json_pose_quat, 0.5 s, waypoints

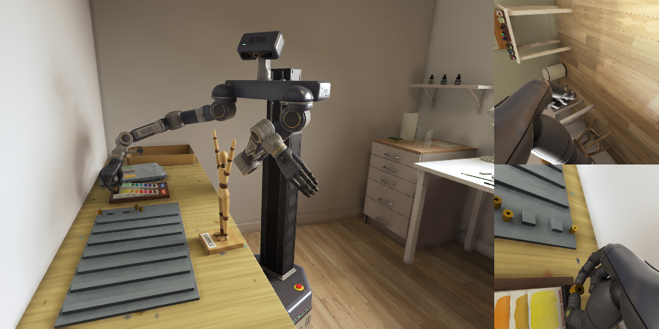R 561 -401 53, 0 0 -100, 87 49 0, 4, tips 18 33 106, 18 59 108, 7 44 63, -10 43 56, -22 42 51. L 199 341 186, -70 29 -65, -58 -76 29, 96, tips 15 12 123, 21 -106 124, 4 -106 125, -13 -107 122, -28 -104 102. Base. Camera 1057 882 533, -70 -66 -27, -69 72 1
{"right": {"position": [0.561, -0.401, 0.053], "rotation": [0.002, 0.505, 0.863, 0.001], "gripper": 0.004, "thumb": [0.018, 0.033, 0.106], "index": [0.018, 0.059, 0.108], "middle": [0.007, 0.044, 0.063], "ring": [-0.010, 0.043, 0.056], "little": [-0.022, 0.042, 0.051]}, "left": {"position": [0.199, 0.341, 0.186], "rotation": [0.000, 0.840, -0.346, -0.418], "gripper": 0.096, "thumb": [0.015, 0.012, 0.123], "index": [0.021, -0.106, 0.124], "middle": [0.004, -0.106, 0.125], "ring": [-0.013, -0.107, 0.122], "little": [-0.028, -0.104, 0.102]}, "base": [0.000, 0.000, 0.000]}

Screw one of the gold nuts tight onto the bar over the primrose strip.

{"right": {"position": [0.560, -0.402, 0.051], "rotation": [-0.002, 0.586, 0.811, 0.000], "gripper": 0.000, "thumb": [0.019, 0.044, 0.101], "index": [0.021, 0.047, 0.102], "ring": [-0.011, 0.042, 0.058], "little": [-0.021, 0.042, 0.052]}, "left": {"position": [0.199, 0.342, 0.186]}, "base": [0.001, 0.001, 0.000]}
